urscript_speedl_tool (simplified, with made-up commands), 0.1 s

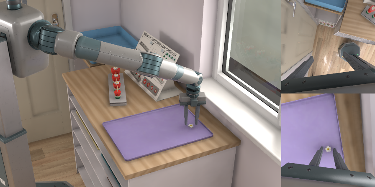R 246 1206 1777, 0 100 1, 100 0 7, 42. L -745 803 2423, 0 100 0, 73 0 -69, 128. Base. Camera 1238, -1 50 86, 100 1 0

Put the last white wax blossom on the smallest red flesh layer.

right: speedl(in_tool([0.003, -0.002, 0.036, 0.00, 0.00, 0.00]), a=5)
right: rq_move(171)
left: speedl(in_tool([0.000, 0.000, 0.000, 0.00, 0.00, 0.00]), a=5)
left: rq_move(0)
set_base([0.000, 0.000, 0.00])
